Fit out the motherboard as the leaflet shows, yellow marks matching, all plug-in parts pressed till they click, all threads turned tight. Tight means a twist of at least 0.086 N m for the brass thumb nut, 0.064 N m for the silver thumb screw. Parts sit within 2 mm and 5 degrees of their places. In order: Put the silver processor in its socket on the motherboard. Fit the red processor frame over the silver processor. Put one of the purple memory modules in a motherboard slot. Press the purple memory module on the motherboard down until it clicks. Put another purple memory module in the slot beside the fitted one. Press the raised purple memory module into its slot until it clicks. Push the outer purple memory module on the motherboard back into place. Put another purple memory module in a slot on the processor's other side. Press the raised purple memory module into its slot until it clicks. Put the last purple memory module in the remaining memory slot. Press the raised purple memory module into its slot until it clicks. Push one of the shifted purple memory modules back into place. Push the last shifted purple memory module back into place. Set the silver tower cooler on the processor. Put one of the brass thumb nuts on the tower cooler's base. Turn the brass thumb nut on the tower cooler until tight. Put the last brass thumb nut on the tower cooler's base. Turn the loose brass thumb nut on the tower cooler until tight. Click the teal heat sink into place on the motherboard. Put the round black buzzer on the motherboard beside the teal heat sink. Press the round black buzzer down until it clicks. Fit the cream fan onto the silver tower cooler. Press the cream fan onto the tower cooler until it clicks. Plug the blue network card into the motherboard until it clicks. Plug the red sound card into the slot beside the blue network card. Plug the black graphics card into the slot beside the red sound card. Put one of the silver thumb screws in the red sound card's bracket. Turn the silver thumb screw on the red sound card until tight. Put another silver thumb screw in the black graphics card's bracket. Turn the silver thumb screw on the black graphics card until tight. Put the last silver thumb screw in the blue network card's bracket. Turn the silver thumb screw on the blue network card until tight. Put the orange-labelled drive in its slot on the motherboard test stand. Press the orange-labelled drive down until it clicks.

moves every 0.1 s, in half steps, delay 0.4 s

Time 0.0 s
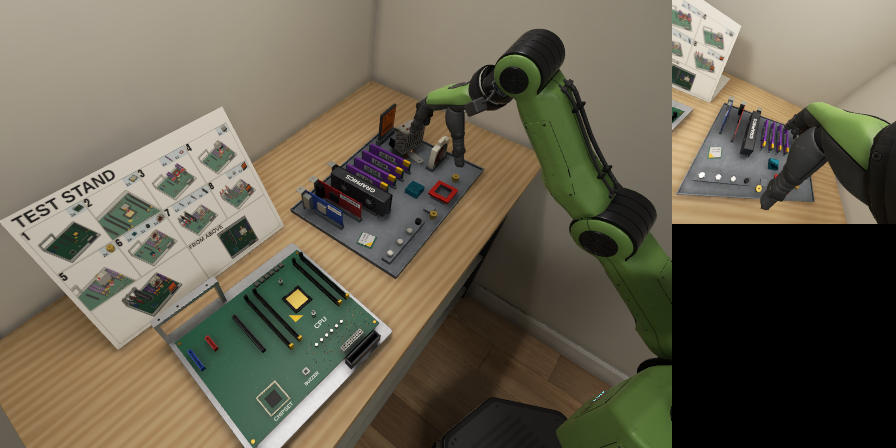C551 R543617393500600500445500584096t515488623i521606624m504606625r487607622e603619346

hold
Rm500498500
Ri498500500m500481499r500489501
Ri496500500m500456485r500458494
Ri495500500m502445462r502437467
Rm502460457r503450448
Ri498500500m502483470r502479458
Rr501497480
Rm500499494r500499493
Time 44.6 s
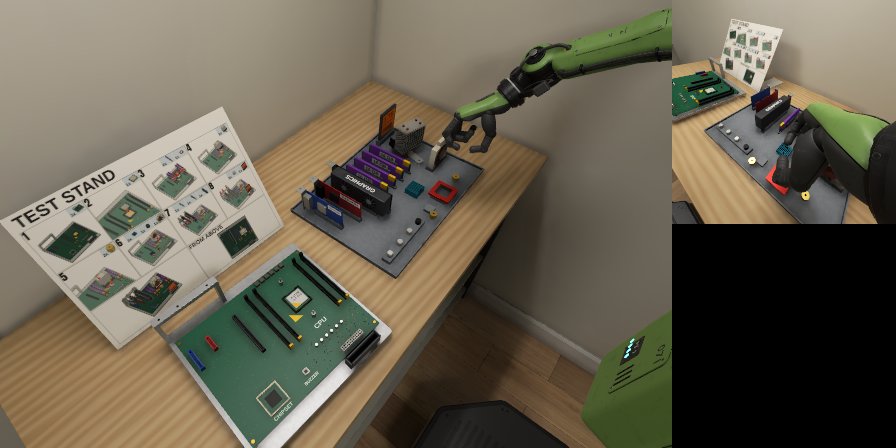C551 R568648420486590459406500533009t517530607i518564608m506543574r490540566e643567392

R490514500526516505500
R492510498526518503500
R496506496526518503500
R502502494526518501500
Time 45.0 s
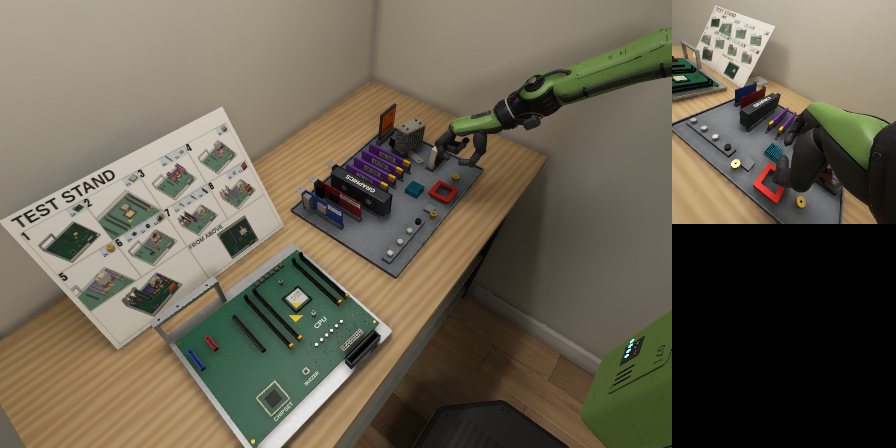C551 R564655420478595476410489542009t517530607i518564608m506543574r490540566e647571392

R506500494524518501500
R508496492524518501500
R510494490524518499500
R517490489524520499500
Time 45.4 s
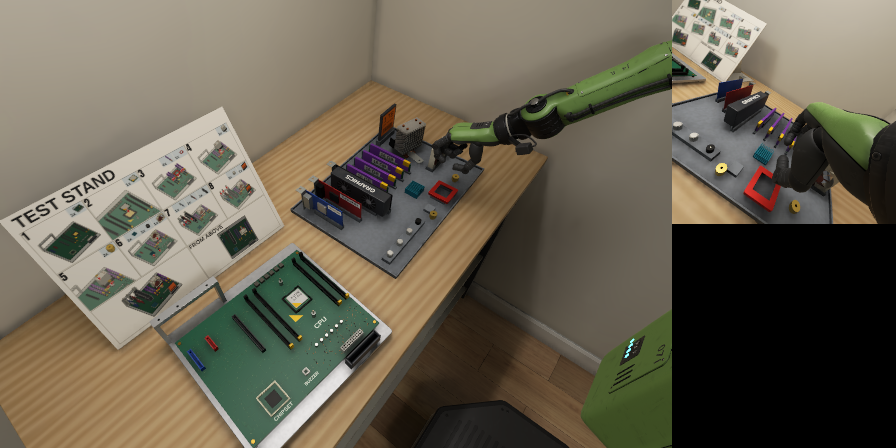C551 R562658421473596500417477550009t517530607i518564608m506543574r490540566e650573392

R523490487522520497500
R525498487516516495500
R516528493498504494500
R506556502478492493500
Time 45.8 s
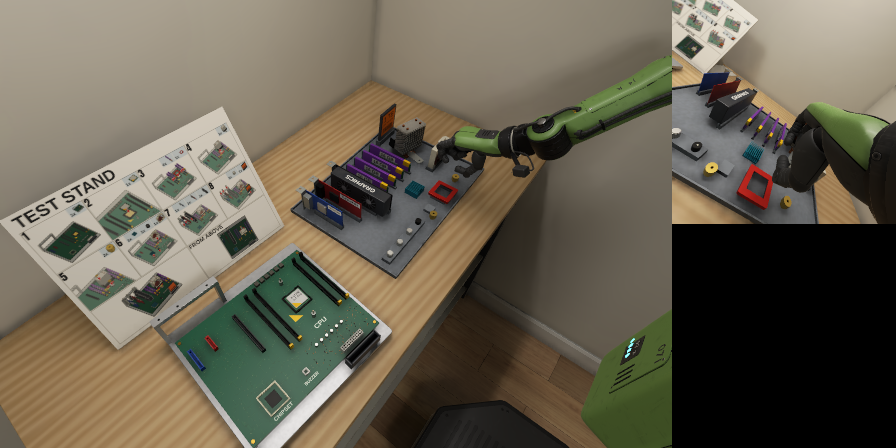C551 R564658420474594521424467556009t517530607i518564608m506543574r490540566e653576391

R502566508468486490500
R500560506469488488500
R498556502471492483500
R496554502473496479500
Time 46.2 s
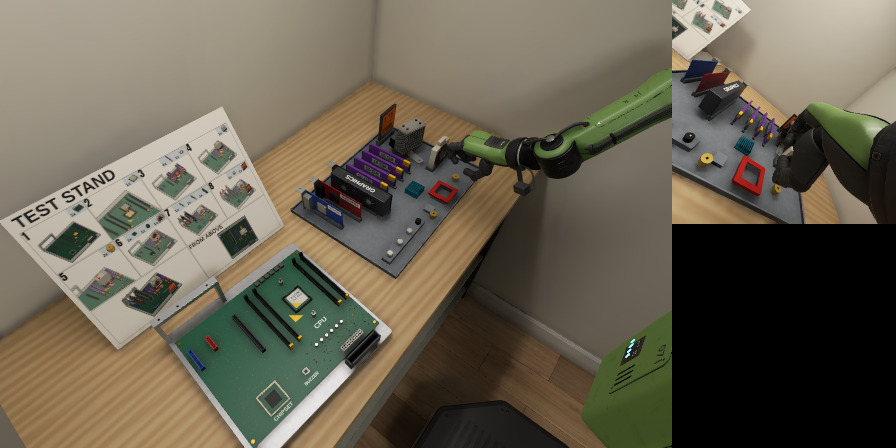C551 R568657418479592534429462560009t517530607i518564608m506543574r490540566e655578391

R496536502485500483500
R498514500494500494500
hold
hold
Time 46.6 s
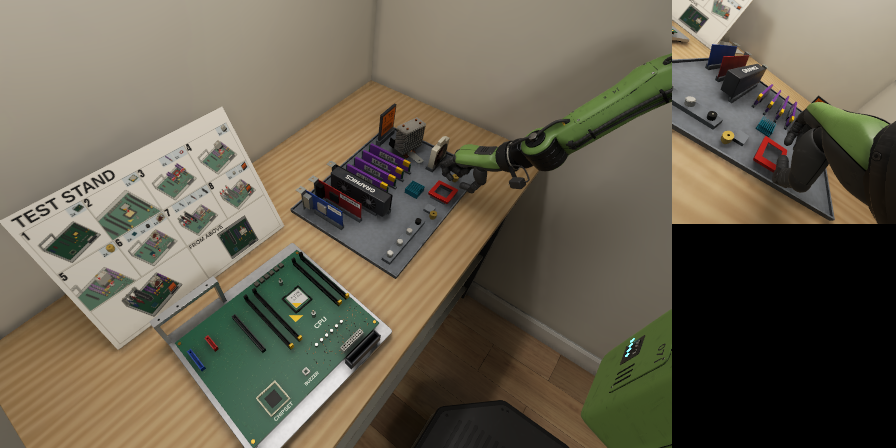C551 R569672419486599510422483560009t517530607i518564608m506543574r490540566e644574394

R498512500496502496500
R498522502494504494500
R498516502494502496500
R500506500
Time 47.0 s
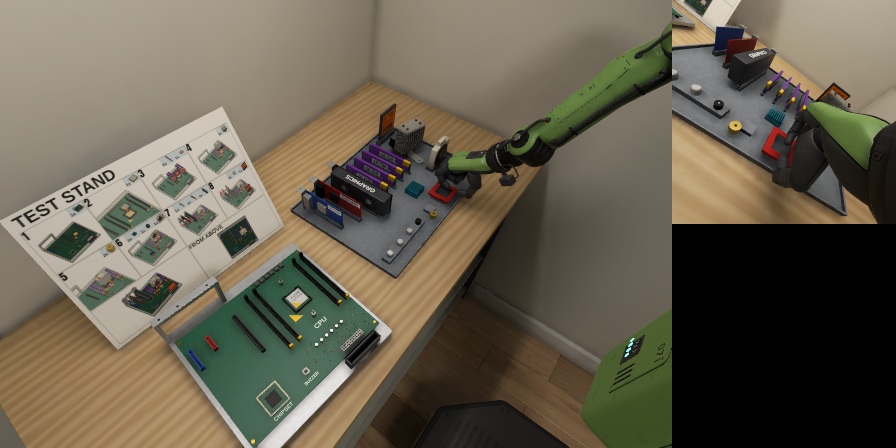C551 R569677418493600502420494560009t517530607i518564608m506543574r490540566e635572395

R500506498502500498500
R500510498502502496500
R498508500502502494500
R498506500
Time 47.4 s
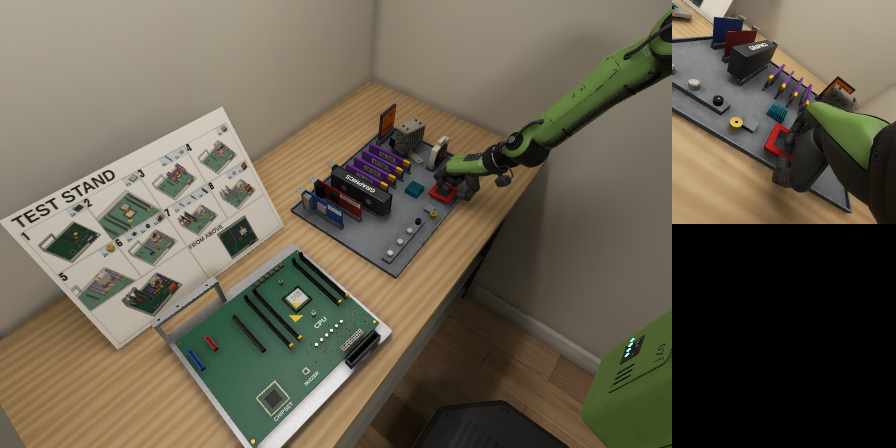C551 R569679419497600499421498562009t517530607i518564608m506543574r490540566e630571396

hold
hold
Rt500504500i500496500
Rt500505500i500495500
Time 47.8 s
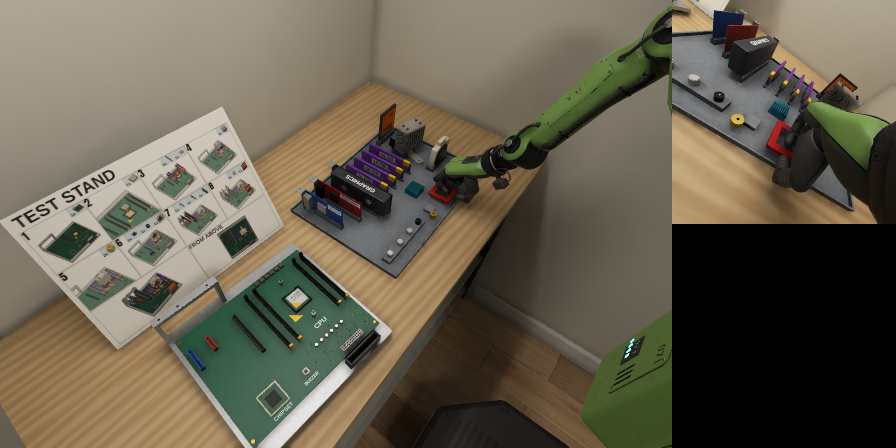C551 R569681418499600500422499562009t517530607i518564608m506543574r490540566e627571396

Ri500495500
R500500500i501495500
Ri501495500
Rt500501500i501495500
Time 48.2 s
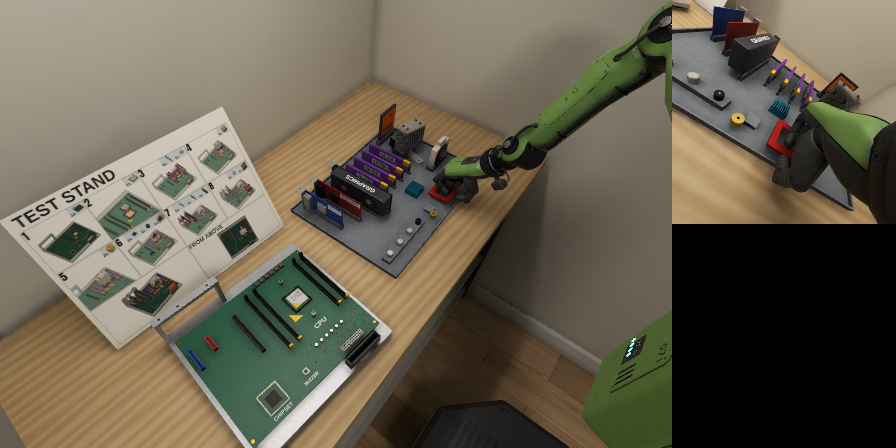C551 R569681418500600500422500563008t517531607i518563608m506543574r490540566e626571396

Rt500498499i500499499
Rt501501498i500498498m500500499
Rt501503498i500498498m500500497r500500497
hold
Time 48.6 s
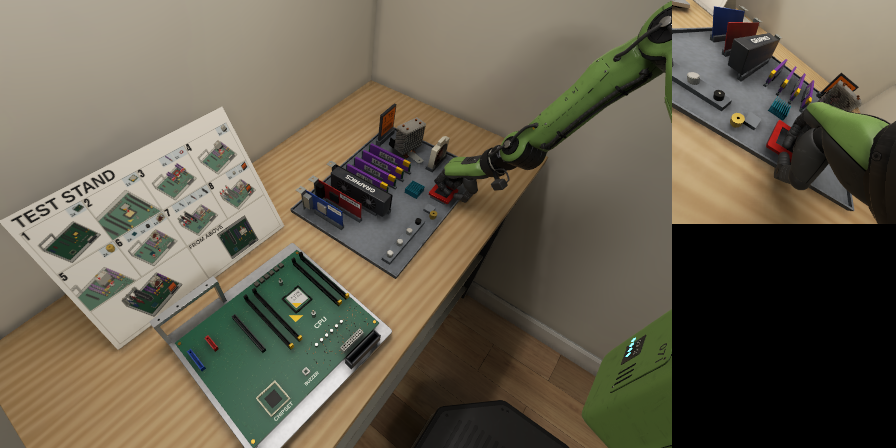C551 R569681418500600500422500563000t517535607i519557608m506543574r490540566e626571396

Ri500496499m500500497r500500497
Rt500504499m500500497r500500497
Ri501496498m500500497
Rm500500497r500501498
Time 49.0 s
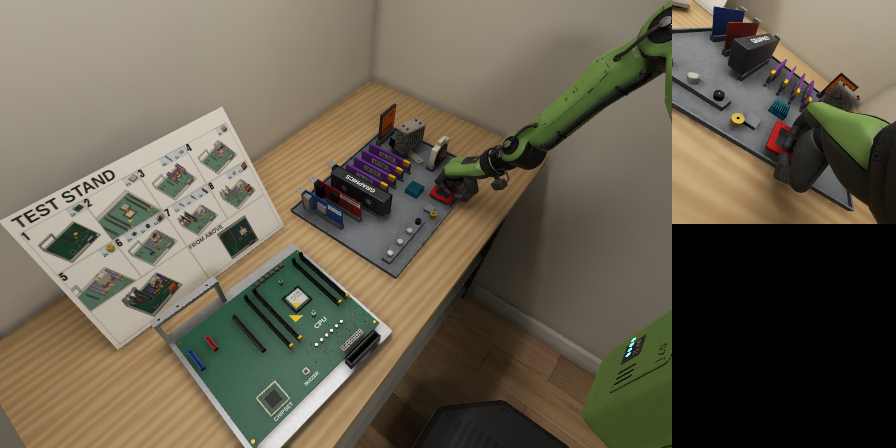C551 R569681418500600500422500563000t518534606i519556607m506543573r490540565e626571396

R500492500
R500478500t501506497i501495498m500501498r500501498e504482500
R500470500e502472500
R500476498m500500497r500501497e500476500
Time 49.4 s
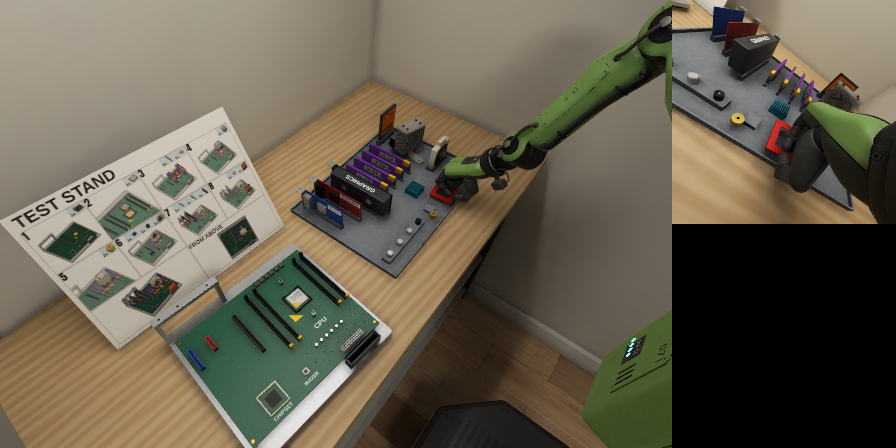C551 R569681418500600500422500563000t517534607i519555608m506543569r490540561e626571396

hold
Rm500501497r500501498
hold
hold
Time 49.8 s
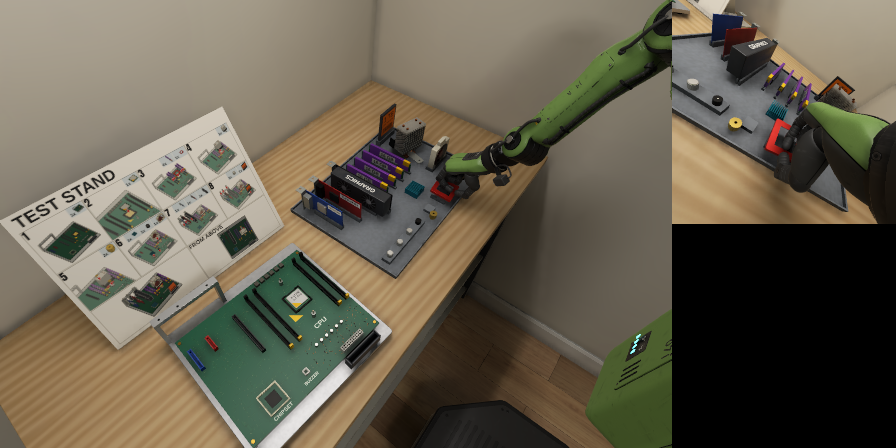C551 R569678419499600500422499562000t518534607i519554608m506544566r490542559e626568396

hold
R502466500507498512500
R504438498517496525500
R504432494525500525500
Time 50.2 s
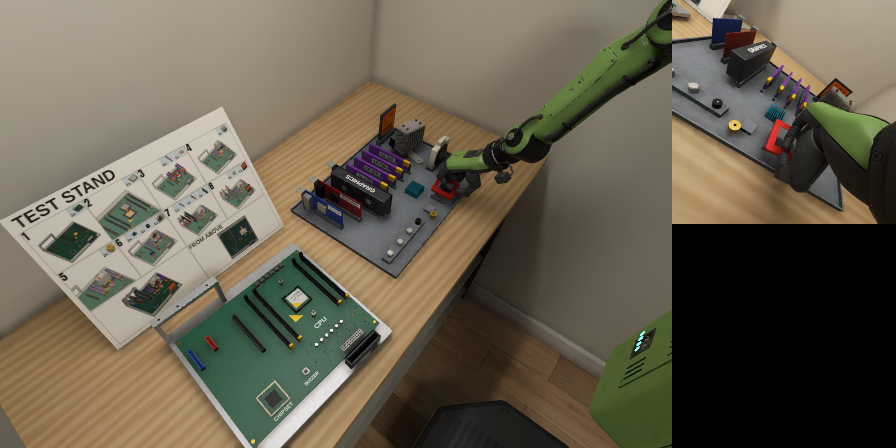C551 R569677418499600500422499562000t518534607i519554608m506545563r490543556e626566396

R502438492529504519500
R498440494531510514500
R496440496530512509500
R494444500522508509500
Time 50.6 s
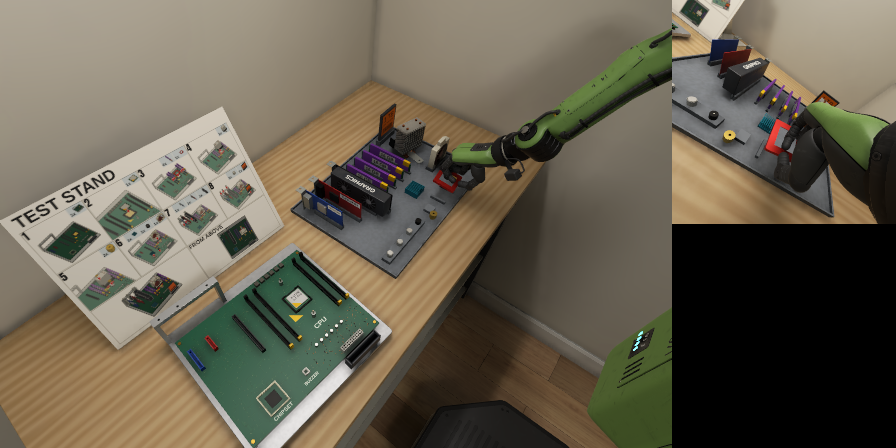C551 R569668419488599508422486561000t518534607i519554608m506545563r490543556e638568395

R488454503512500509500
R482478507498492506500
R477502511484484503500
R479512511478482503500
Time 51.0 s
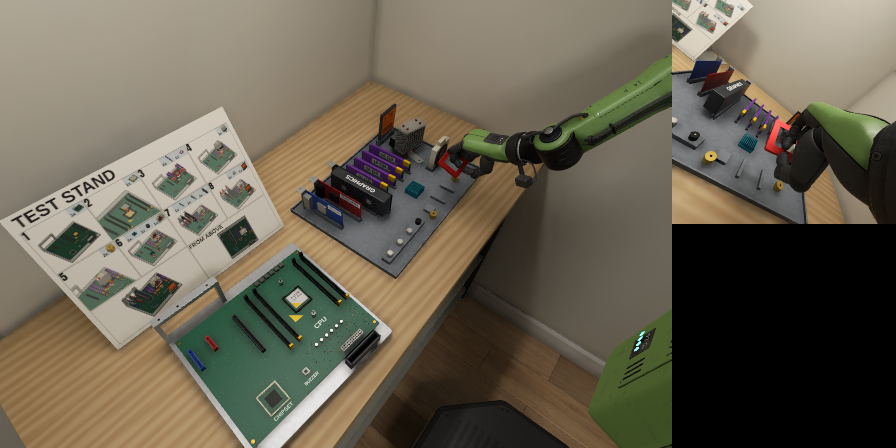C551 R568656418481593530428466561000t518534607i519554608m506545563r490543556e653572392

R483510511476482501500
R490506510476482501500
R492502506476482501500
R496498504476482499500t501507496
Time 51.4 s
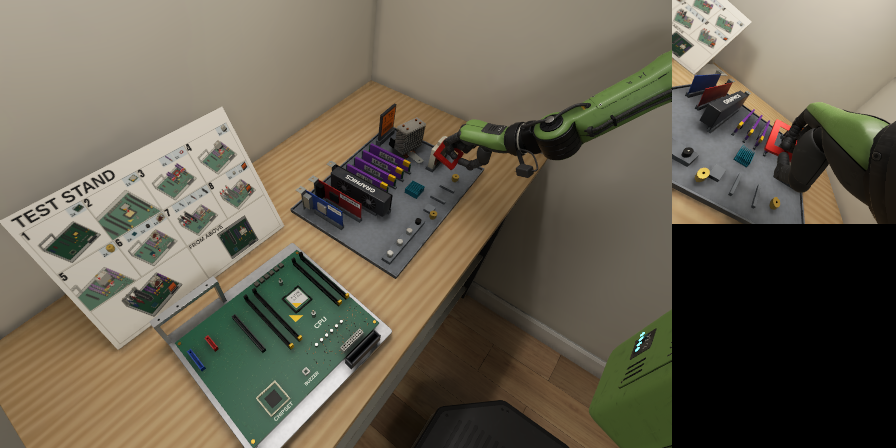C551 R564652420475594524425466557000t518534607i519554608m506545563r490543556e654571391

R500496504476482497500
R504492504474482497500
R506488502474484497500
R510484500474484495500
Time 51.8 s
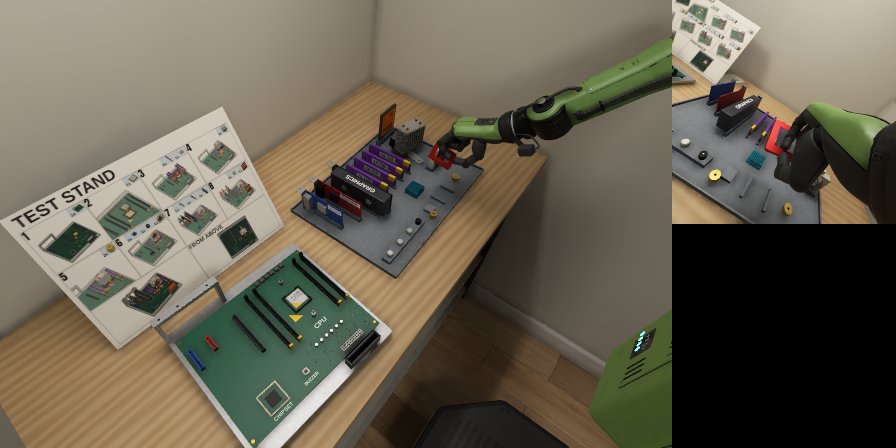C551 R562654421473596504418475552000t518534607i519554608m506545563r490543556e651569391

R514480499474484495500
R516476497474484493500
R518472495474486493500
R516456497476486493500
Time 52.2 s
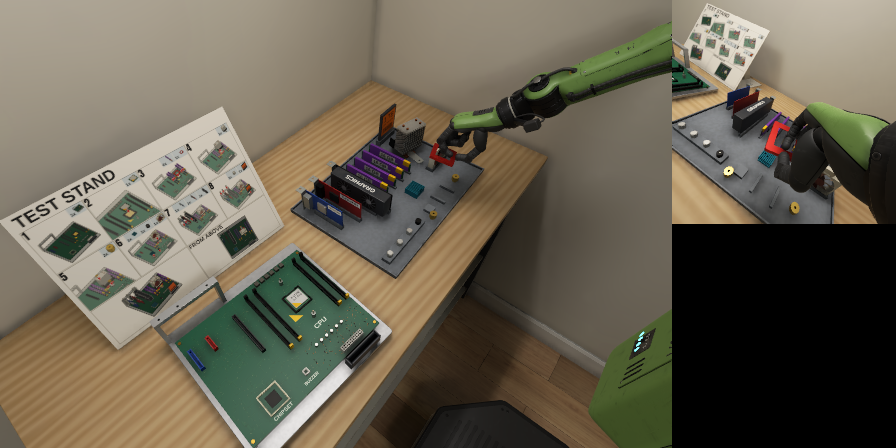C551 R563652421476595482412486545000t518535606i519555608m506545563r490543556e648566392

R514444495480484493500
R507446482488476493500
R502458468498468496500
R500476460504464498500
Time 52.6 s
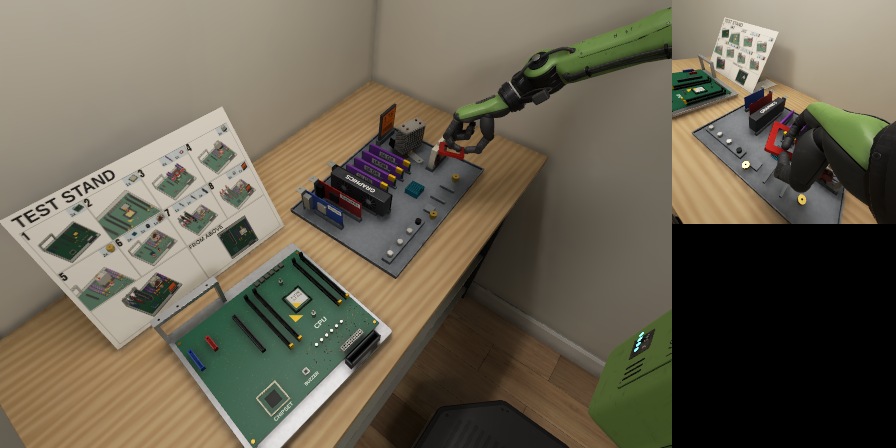C551 R567646419484591462407498536000t518535606i519555608m506545563r490543556e644564392

R502492456506464500500
R502498456506464500500
R504498458506464502500
R504498458504464502500
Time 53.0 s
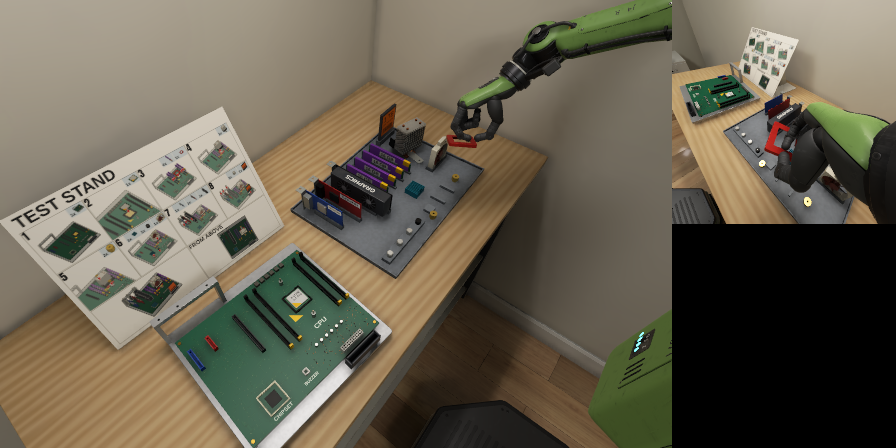C551 R569636415495589455402504517000t518535606i519555608m506545563r490543556e640559391

R504498460504468502500
R503500474502480502500
R502500490
hold
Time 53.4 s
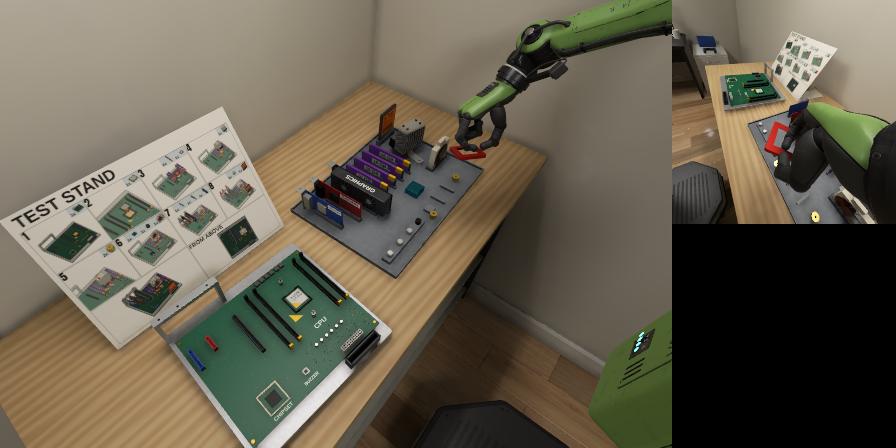C551 R570635406506591459400502491000t518535606i519555608m506545563r490543556e637555390

R500500502500500500500
R500500500 B500500501
B500500508
B501500522
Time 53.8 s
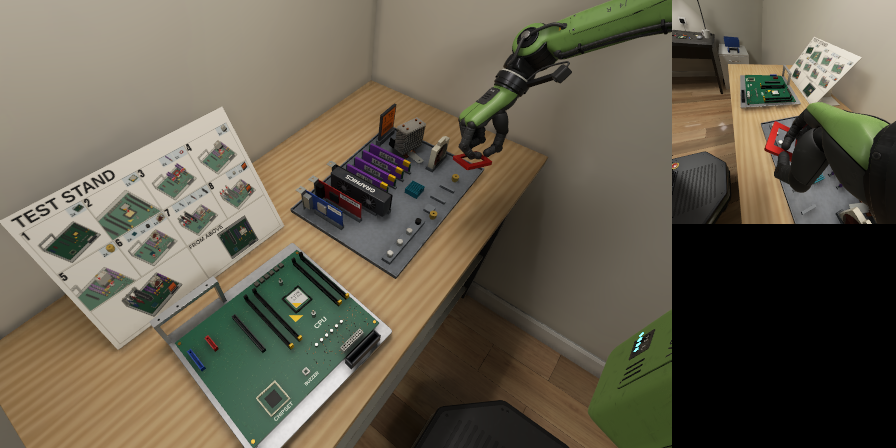C551 R570635402510592462402502479000t518535606i519555608m506545563r490543556e635554389

B502500538
R496500500 B502500551
B502500560
R498498496 B503500569
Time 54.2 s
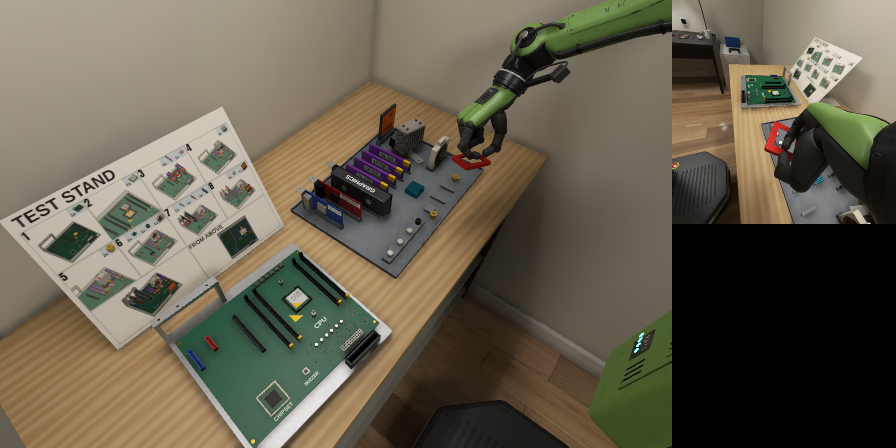C551 R569635401510592462403501477000t518535606i519555608m506545563r490543556e634554389

B503500573
B503500573
B503500569
B502500563
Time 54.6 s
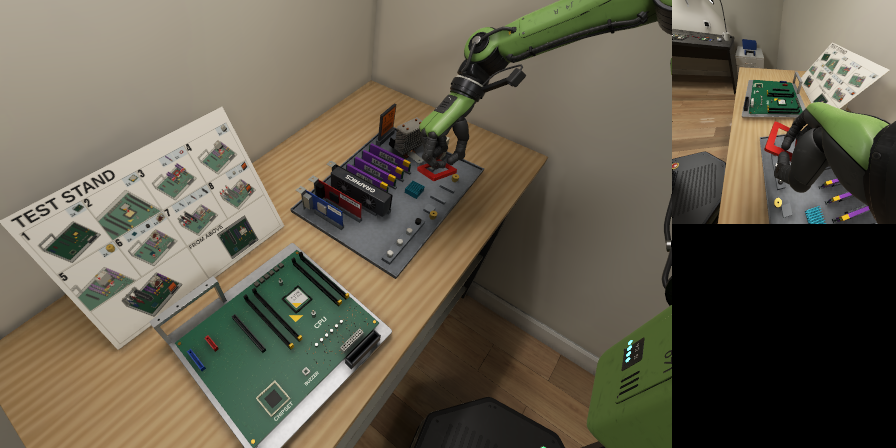C551 R548635394516592464407502462000t518535606i519555608m506545563r490543556e617554392

B502500553
B501500541
B501500526
R502500502 B501500512
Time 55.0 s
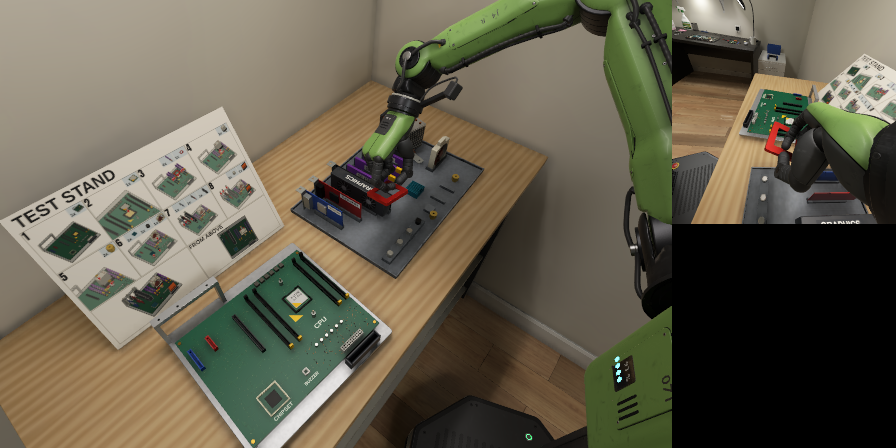C551 R522635379524592468417502444000t518535606i519555608m506545563r490543556e590553392

R502500504 B505500513
R500500502 B512500527
B519501544
B523501554
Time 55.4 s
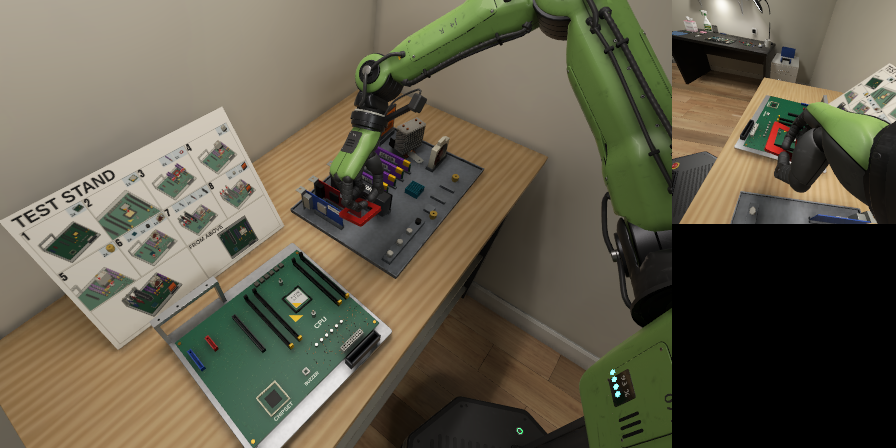C551 R511635369527592471424502435000t518535606i519555608m506545563r490543556e574553389

B524501554
R502498498 B521501545
B513501530
B505500512
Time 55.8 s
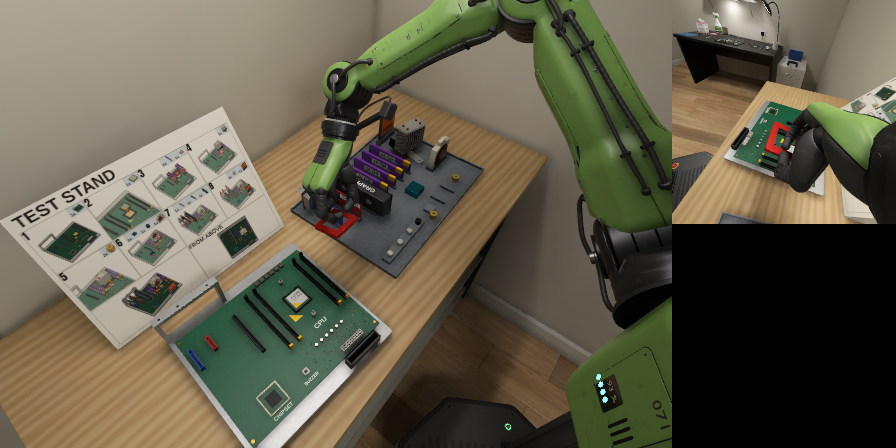C551 R496635361529592474431501428000t518535606i519555608m506545563r490543556e561554387

R506498502
hold
hold
hold
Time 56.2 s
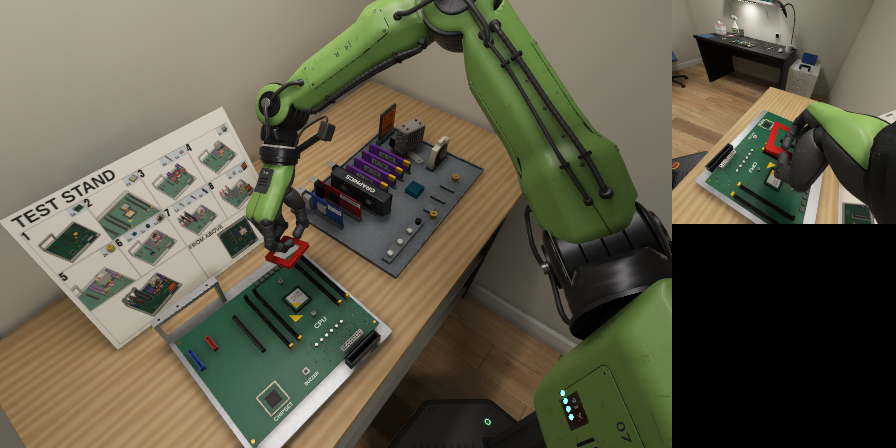C551 R479635348533592477440502420000t518535606i519555608m506545563r490543556e537553381

hold
hold
hold
hold
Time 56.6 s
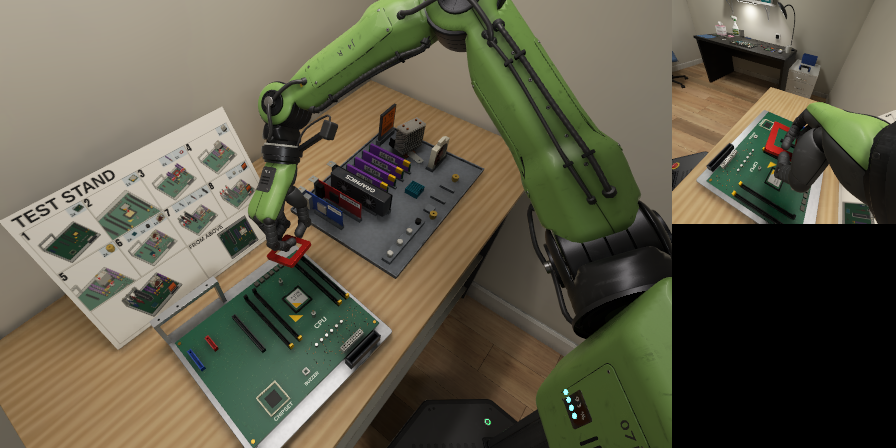C551 R480635349532592477439502421000t518535606i519555608m506545563r490543556e537554381

hold
R500498500
R500494500
R500494500e500494500
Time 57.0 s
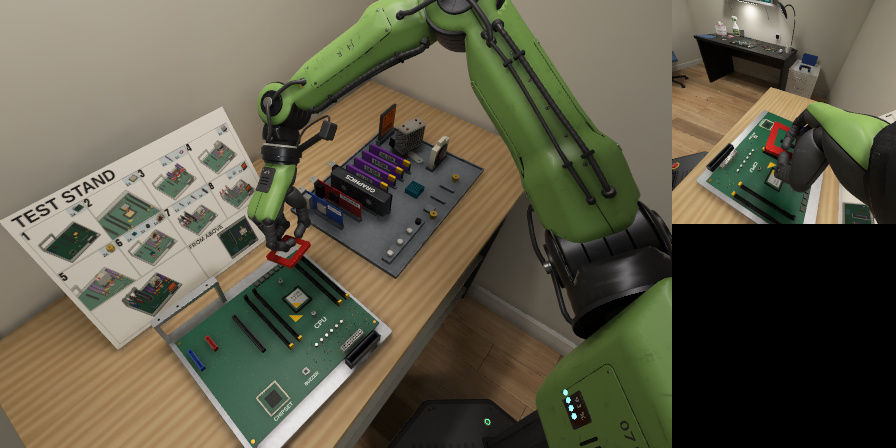C551 R480635349532592477439502421000t518535606i519555608m506545563r490543556e537554381

hold
hold
hold
hold
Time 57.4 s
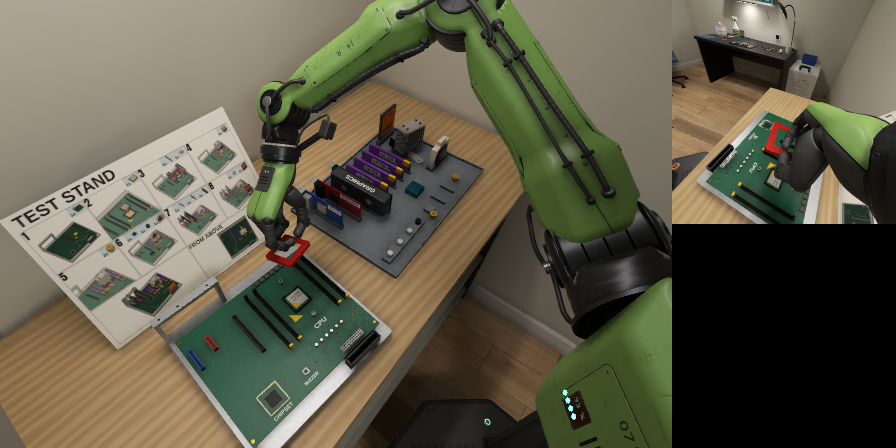C551 R479635349532592477439502421000t518535606i519555608m506545563r490543556e537553381

R502540500502504502500
R504582500506506506500
R504602500510510508500
R500596500513512513500
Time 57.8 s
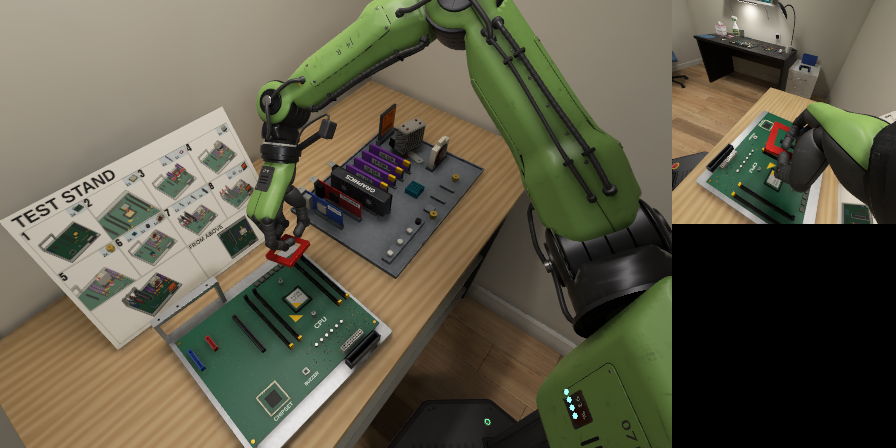C551 R479635349532592477439502421000t518535606i519555608m506545563r490543556e537553381

R502586498515512515500
R502576496517512515500
R502566496519512515500t501505498
R502558496521512513500
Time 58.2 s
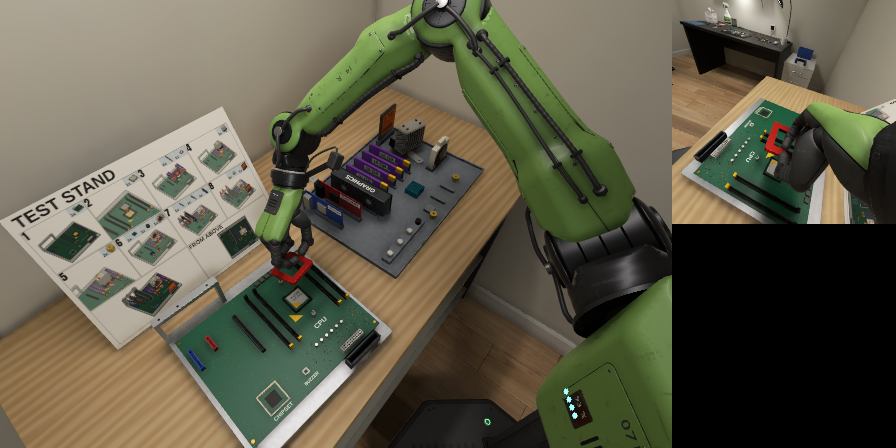C551 R480651349527594480435503424000t518535606i519555608m506545563r490543556e535558383

R502552496523512511500t501503499i500496497m500499501r500500501
R502544496526510507500
R500526496516506505500m500499503r500499502
R500508498
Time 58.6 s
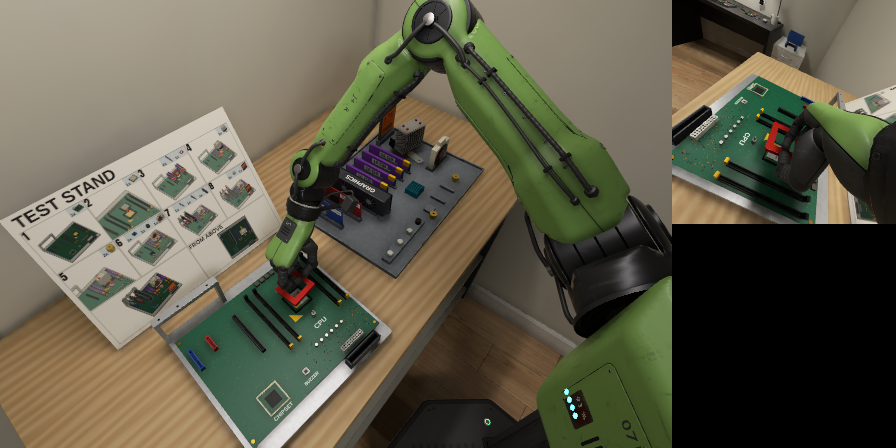C551 R480667349516598491428505431000t518535606i519555608m506545563r490543556e533564384

hold
R500498502502500500500
hold
R500500498
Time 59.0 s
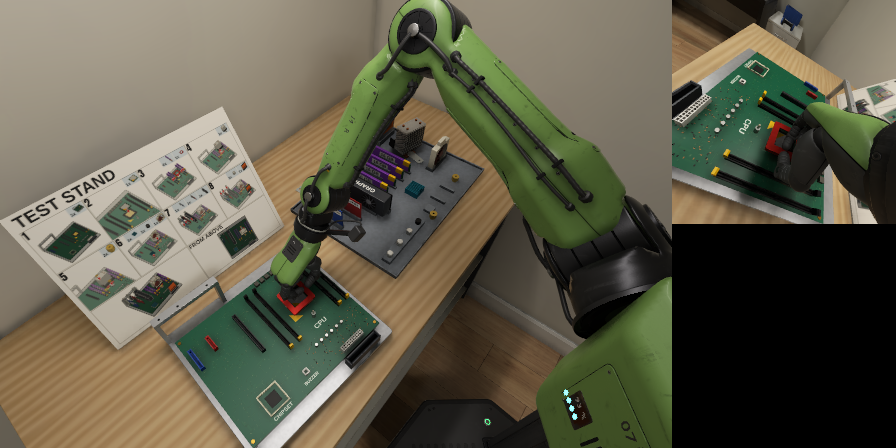C551 R480675349511599503424511436000t518535606i519554608m506544565r490542558e529564382

R500498500496500500500
R502482502486500501500
R502468502476498503500
R504474502482498503500
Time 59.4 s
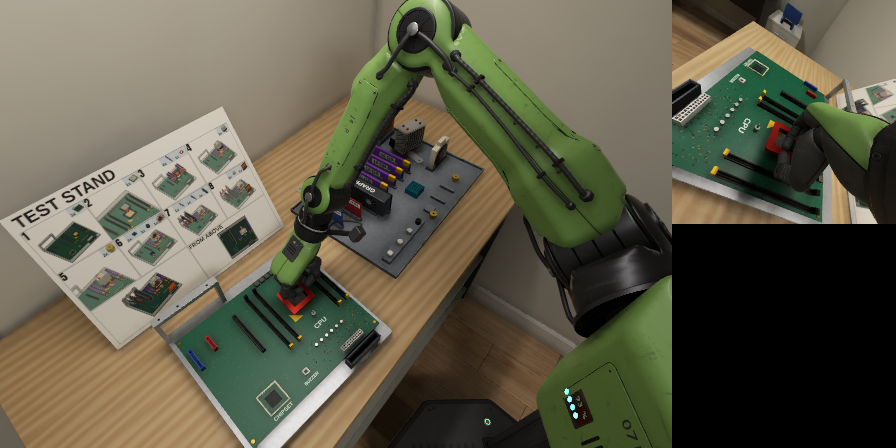C551 R480675349511599504424511436000t518535606i519554608m506544566r490542558e529564381

R502490500
hold
hold
hold
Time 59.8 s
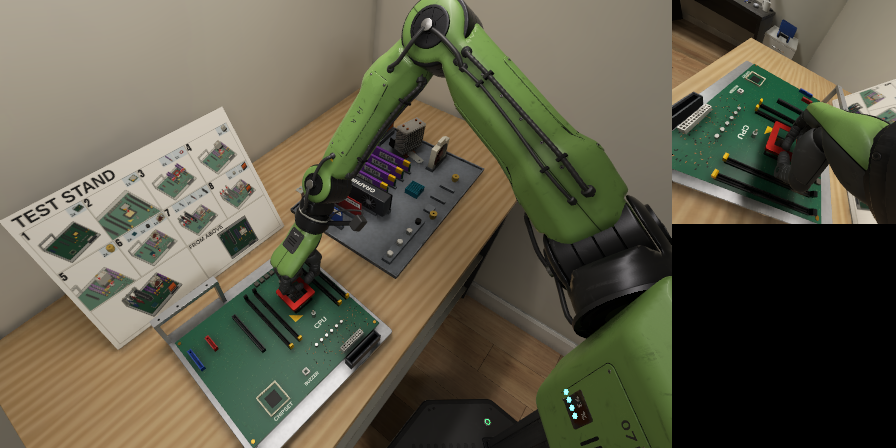C551 R480671349509599493424503435000t518535606i519554608m506544566r490542558e534566386

hold
R500504500e502506502
R500516498e502518502
R500528500e502530500
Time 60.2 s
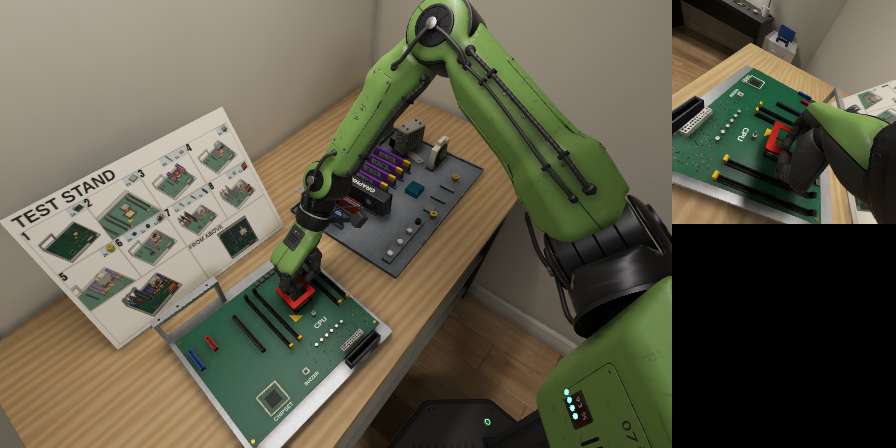C551 R480670349509599492424502435000t518535606i519554608m506544566r490542558e536566387

R498530500e502532500
R498520500e500522500
hold
R500500498500500500500
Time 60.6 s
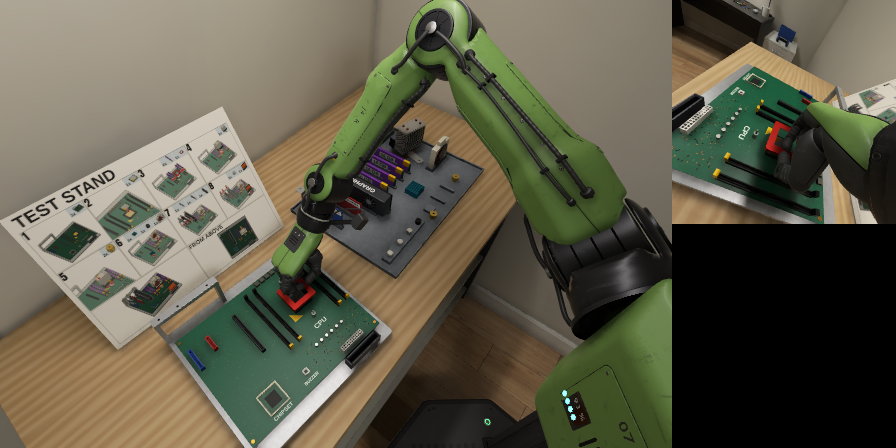C551 R481672349509599492424502435000t518535606i519554608m506544566r490542558e536568387

hold
hold
R500500500
R500500500
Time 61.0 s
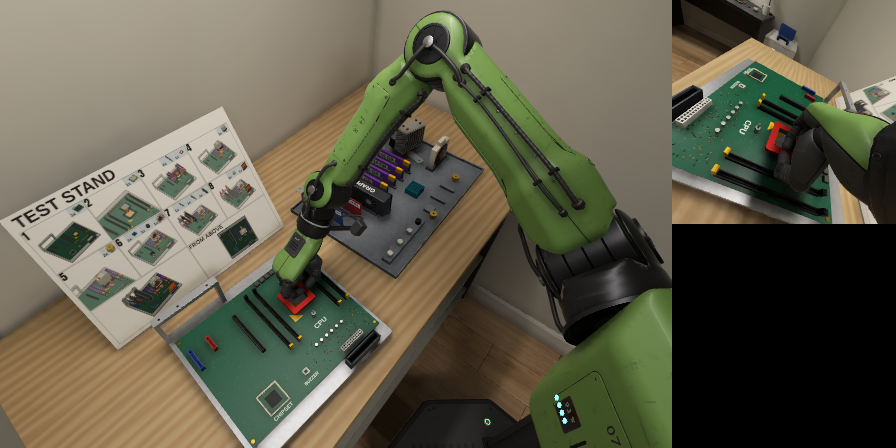C551 R480676349509599492424502435000t518535606i519554608m506544566r490542558e536572387

R500502500
R500504500
R500506500e502508500
R500506500e502510500
R500506500e500510500
R500504500e500504500
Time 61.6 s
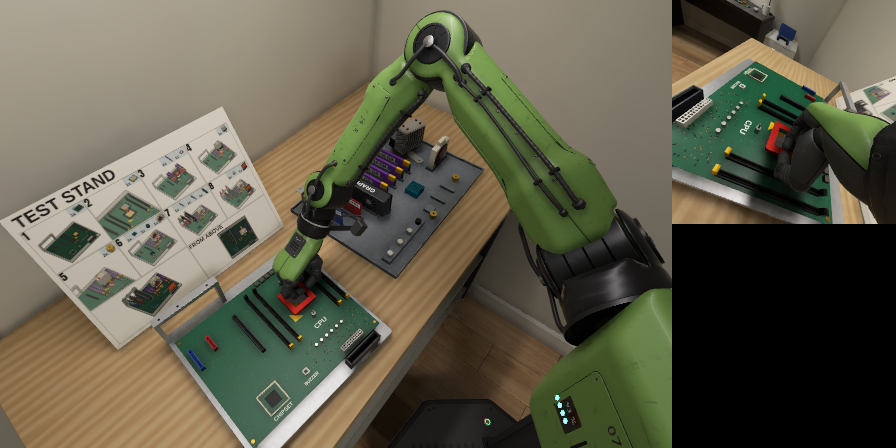C551 R481676349509599492424502435000t518535606i519554608m506544566r490542558e536572387

Re500502500
R500500498
hold
hold
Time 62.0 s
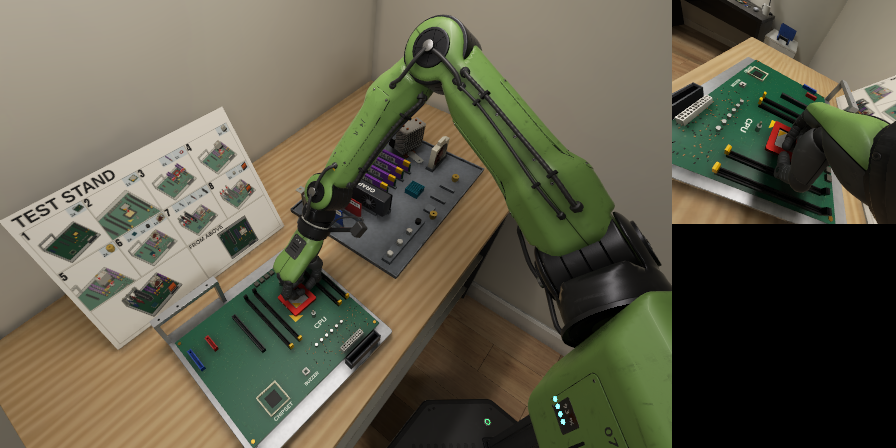C551 R481677349509599492424502435000t518535606i519554608m506544566r490542558e536574387

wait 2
Rt500503499i500497499
Rt500501500i500499500
Rt500499500i500501500
Rt500498500i500502500
Rt500496500i499504500
